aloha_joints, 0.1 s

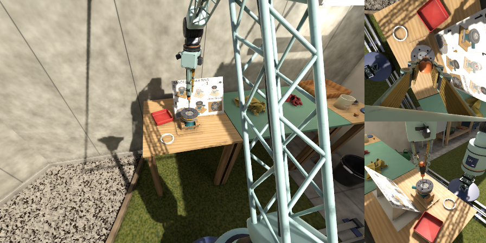R joints 0 35 89 0 56 -61, 850 -5 312, -1 1 -100, 87 -50 -1, 31. Torso joints 162. Base. Camera 62 194 778, 73 -14 -67, -19 -98 0
[0.008, 0.608, 1.560, 0.008, 0.980, -1.060, 0.18, 0.162, 0.000, 0.000, 0.000]

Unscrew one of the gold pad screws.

[0.005, 0.610, 1.562, -0.001, 0.973, -1.418, 0.13, 0.162, 0.000, 0.000, 0.000]
